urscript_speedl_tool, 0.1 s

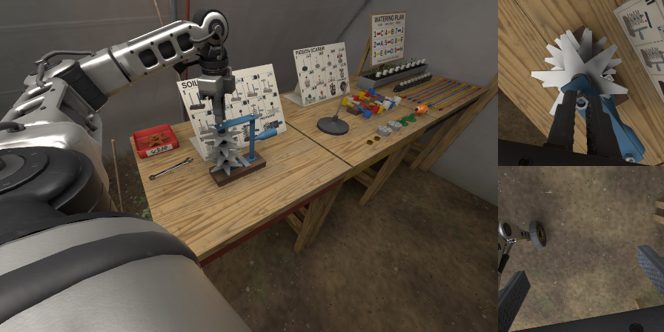R 489 208 -368, 0 100 0, 74 0 -68, 110. L -82 265 488, 0 100 0, 26 0 97, 12. Base. Head 42 43. Camera 1299, 0 68 73, 100 0 0

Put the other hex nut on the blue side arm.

speedl(in_tool([0.000, 0.000, 0.000, 0.00, 0.00, 0.00]), a=5) # right
rq_move(0) # right
speedl(in_tool([0.003, -0.006, 0.030, 0.00, 0.00, 0.00]), a=5) # left
rq_move(254) # left
set_base([0.000, 0.000, 0.00])
set_head([0.00, 0.00])
